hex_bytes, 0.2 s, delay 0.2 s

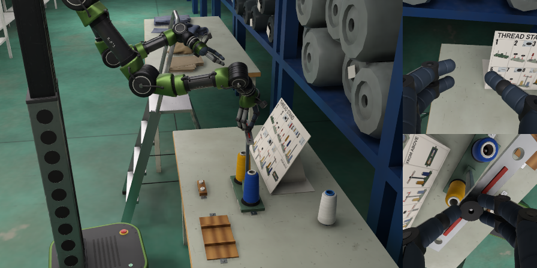R 169 749 1598, -1 100 -1, -70 -1 -71, 19, tips 0 -19 144, 12 18 146, -12 18 146. L 81 638 2100, 82 57 4, 6 0 -100, 36, tips 0 27 146, 12 -26 146, -12 -26 147. Base. Camera 1802, -1 44 90, 100 2 0

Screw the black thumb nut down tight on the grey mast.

8007FF7FB80B7F6986F678007F280780080D80180080C80D7FF7FB802800800800B73800800800800800800800800800800800800
